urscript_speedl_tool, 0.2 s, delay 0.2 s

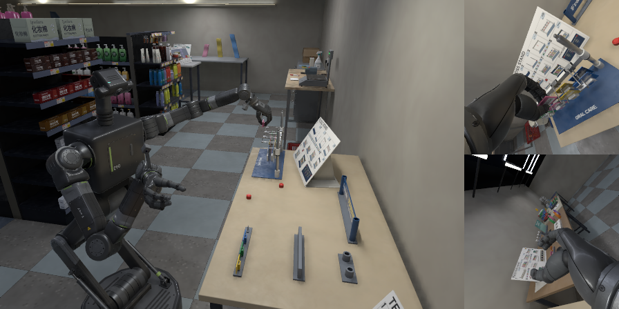R -165 478 801, 88 -5 -47, -47 2 -88, 54, tips 15 12 124, 24 81 125, 7 81 125, -10 40 66, -21 40 60. L 185 551 1719, 9 92 37, -98 1 21, 6, tips 16 -35 124, 24 -57 125, 6 -56 125, -10 -42 56, -22 -42 51. Base. Camera 827, 0 40 92, 100 -1 0

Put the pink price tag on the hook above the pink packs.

speedl(in_tool([0.000, 0.000, 0.000, 0.00, 0.00, 0.00]), a=5) # right
rq_move(111) # right
set_thumb([0.000, 0.000, 0.000]) # right
set_index([0.000, 0.000, 0.000]) # right
set_middle([0.000, 0.000, 0.000]) # right
set_ring([0.000, 0.000, 0.000]) # right
set_little([0.000, 0.000, 0.000]) # right
speedl(in_tool([-0.129, 0.008, 0.107, 0.10, -0.05, -0.09]), a=5) # left
rq_move(255) # left
set_thumb([0.000, 0.000, 0.000]) # left
set_index([0.000, 0.000, 0.000]) # left
set_middle([0.000, 0.000, 0.000]) # left
set_ring([0.000, 0.000, 0.000]) # left
set_little([0.000, 0.000, 0.000]) # left
set_base([0.000, 0.000, 0.00])
